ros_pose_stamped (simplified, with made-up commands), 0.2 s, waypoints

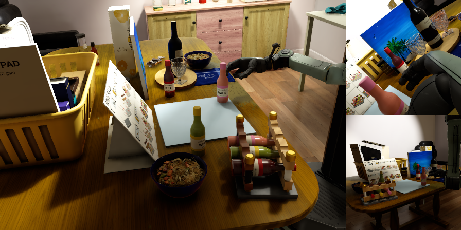R 369 -342 128, 94 24 -26, 25 -97 0, 66, tips 19 14 149, 31 99 150, 9 99 150, -13 49 80. Base. Camera 1233 747 666, -39 -79 -47, -88 47 -6
pose: {position: {x: 0.3689, y: -0.3418, z: 0.1284}, orientation: {x: -0.786, y: -0.099, z: -0.605, w: 0.079}}
gripper: {position: 0.0658}
thumb: {thumb_x: 0.0194, thumb_y: 0.0137, thumb_z: 0.1489}
index: {index_x: 0.0311, index_y: 0.0986, index_z: 0.1501}
middle: {middle_x: 0.0087, middle_y: 0.0987, middle_z: 0.1502}
ring: {ring_x: -0.0135, ring_y: 0.0487, ring_z: 0.0795}
base: {forward: 0.0000, left: 0.0000, turn_left: 0.000}

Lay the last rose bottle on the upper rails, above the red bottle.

pose: {position: {x: 0.3783, y: -0.3512, z: 0.1178}, orientation: {x: -0.779, y: -0.088, z: -0.617, w: 0.072}}
gripper: {position: 0.0660}
thumb: {thumb_x: 0.0196, thumb_y: 0.0142, thumb_z: 0.1489}
index: {index_x: 0.0310, index_y: 0.0988, index_z: 0.1502}
middle: {middle_x: 0.0086, middle_y: 0.0988, middle_z: 0.1503}
ring: {ring_x: -0.0135, ring_y: 0.0489, ring_z: 0.0789}
base: {forward: -0.0002, left: 0.0000, turn_left: 0.000}
